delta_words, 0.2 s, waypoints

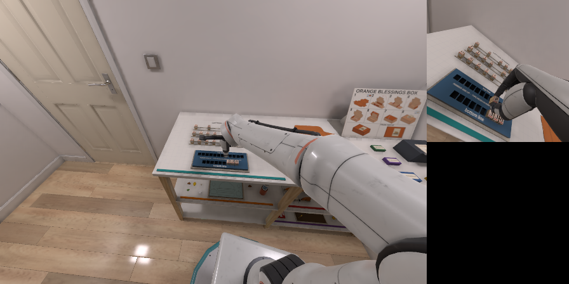R 64 544 486, 1 100 2, 8 -2 100, 5, tips 22 48 176, 22 85 178, 9 64 90, -14 60 81, -31 59 73. Base. Camera 633, 0 70 71, 100 0 0

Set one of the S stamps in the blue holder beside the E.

R left 5 down 2 near 20 tipnear 1 close 5t501510497i502490497m500500500r500502499l500501500
